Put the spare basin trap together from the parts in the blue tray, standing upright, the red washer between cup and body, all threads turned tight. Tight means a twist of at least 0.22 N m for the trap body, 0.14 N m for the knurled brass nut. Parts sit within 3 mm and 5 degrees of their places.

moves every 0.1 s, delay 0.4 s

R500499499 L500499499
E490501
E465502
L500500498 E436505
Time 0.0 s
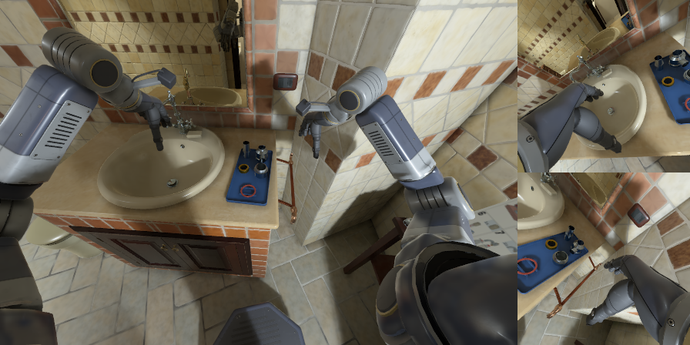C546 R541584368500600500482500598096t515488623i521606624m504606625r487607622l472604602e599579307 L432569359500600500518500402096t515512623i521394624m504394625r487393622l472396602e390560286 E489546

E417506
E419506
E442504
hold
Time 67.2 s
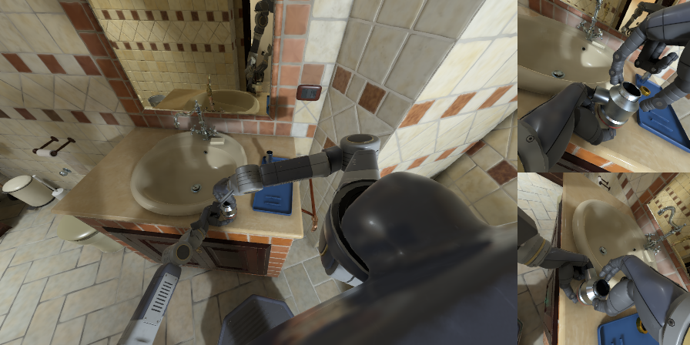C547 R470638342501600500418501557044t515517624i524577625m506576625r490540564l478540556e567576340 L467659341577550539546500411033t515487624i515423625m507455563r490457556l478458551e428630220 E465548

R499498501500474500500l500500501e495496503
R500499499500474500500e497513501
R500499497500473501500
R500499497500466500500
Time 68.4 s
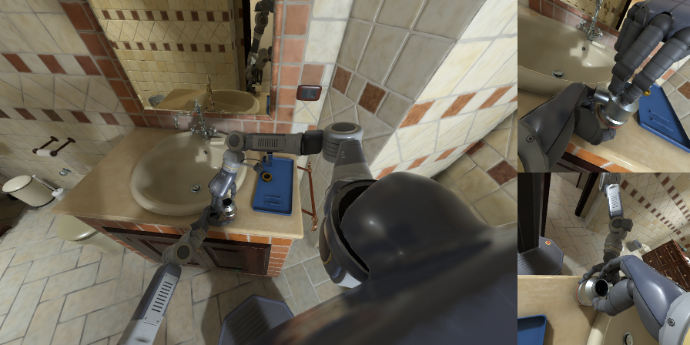C547 R470638342500600500447500415044t515517624i524577625m506576625r490540566l479539559e555571345 L467659341577550539546500411033t515487624i515423625m507455563r490457556l478458551e428630220 E465548

R501499499501470499500
hold
hold
R501499500501500500500
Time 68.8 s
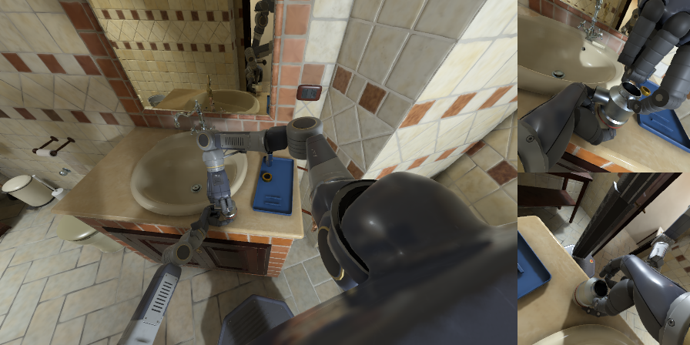C547 R470638341499600499532499405044t515517624i524577625m506576625r490540566l479539559e531569347 L467659341577550539546500411033t515487624i515423625m507455563r490457556l478458551e429630219 E465548

Rt500505500i500496500m500495500
R500501499
Ri500496500m500495500
R501501499t500499500i500496500m500495500
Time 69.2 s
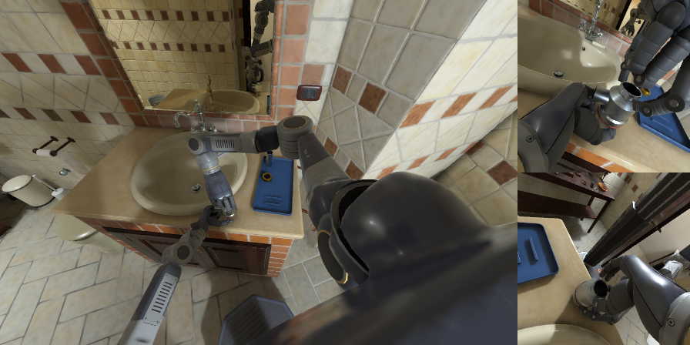C547 R470638342500600500547500412044t515517624i524577625m506576625r490540566l479539559e525568347 L467659341577550539546500411033t515487624i515423625m507455563r490457556l478458551e429630219 E465548

Ri500496500m500495500
Ri500496500m500500499
R500501499i500496500m500501500
Ri500496500
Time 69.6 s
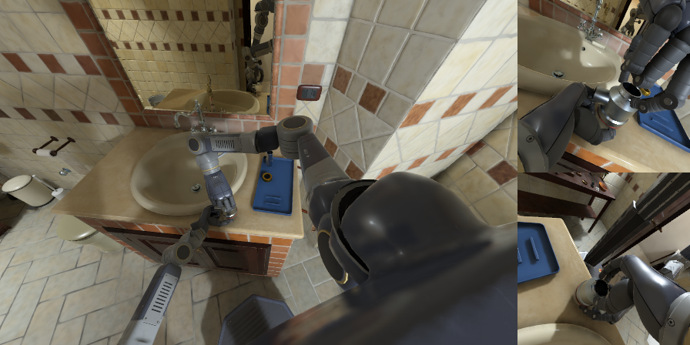C547 R470638342500600500547500412036t515521624i524572625m506571625r490540566l479539559e525568347 L467659341577550539545500411033t515487624i515423625m507455563r490457556l478458551e429630220 E465548

R500500499500502500500t501508499i500498499m500496499e499498500
R500500499500510500500t501516497i499495498m500492497r500500497l500500498e504498501 Lt502468493
R500500499500522500500t502521496i499492498m499490497l501500497
R501500498500539500500r500500497
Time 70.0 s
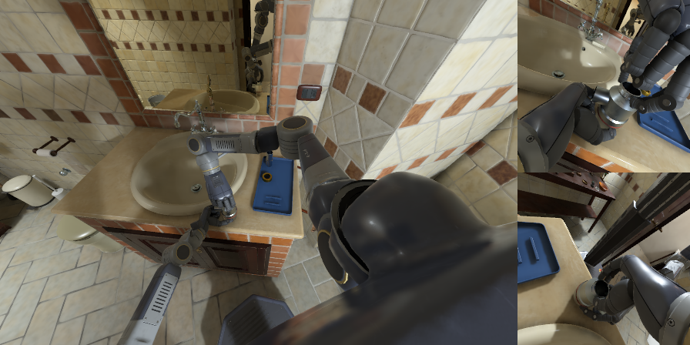C547 R470638342500600500547500412036t515519624i524568625m506570625r490540566l479539559e525568347 L467659341577550539546500411033t516487624i515423625m507455563r490457556l478458551e429630220 E465548

R501501498501553501500t502518496r500500497l501501498e550510500
R501503499501559501500t503521495i498490498m500488496r500500497l500500498e555507497
R500504499500557500500t503524494i498489497m500487496r500500497l500500498
R500504499500550500500t503525492i498488496m500486495r500500497l500500498e546504490
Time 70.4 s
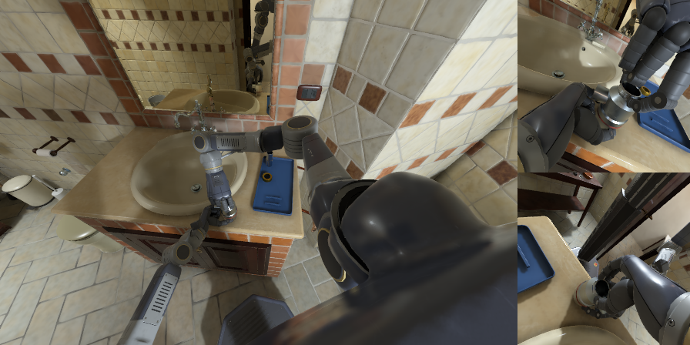C547 R470638342500600500525500403032t514522624i524568625m506570625r490540563l479539557e528568347 L467659341577550539546500411033t515487624i515423625m507455563r490457556l478458551e429630220 E465548

R500505499500543500500l500501498e539498490
R500504499501537500500r500501498l500501498e529493492
R501504499501533500500t504526493i499490497r500501498l500501498e523491493
R501504500501528500500
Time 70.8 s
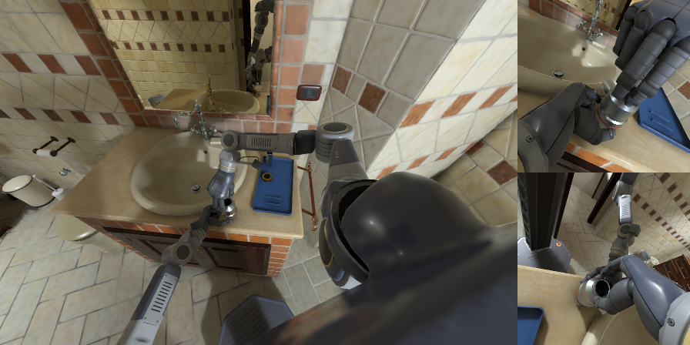C547 R470639342500600500444500417032t515522624i524567625m506570625r490540560l479540554e550572346 L467659341577550539546500411033t514487624i515423625m507455563r490457556l478458551e428630220 E465548

R500504500500522499500t509526493r499501499l500501499
R500504500500512499500
R501504501501504499500
Rt509527493i498493498r500502499
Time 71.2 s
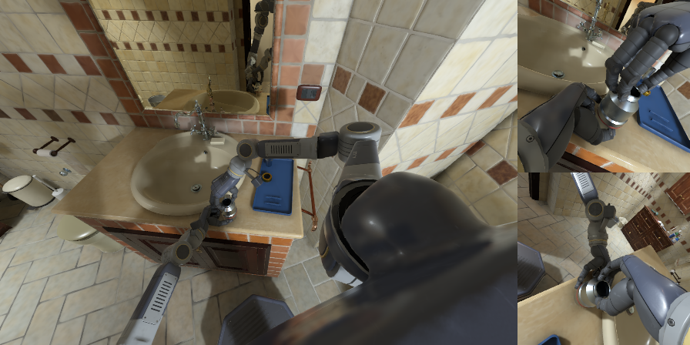C547 R469639342499600499410499457031t510521623i524566624m507570625r490541557l478541552e564569342 L467659341577550539545500411033t514487624i515422625m507455563r490457556l478458551e428630220 E465548

hold
R501503501t506518497i499495499m499491498r500501500 Lt502479497i502522496
R501501501t501504500i500499500m500498500r500499500 Lt501495500i501505500
R501499501t500499500i500501500m500501500 Lt500501500i500499500
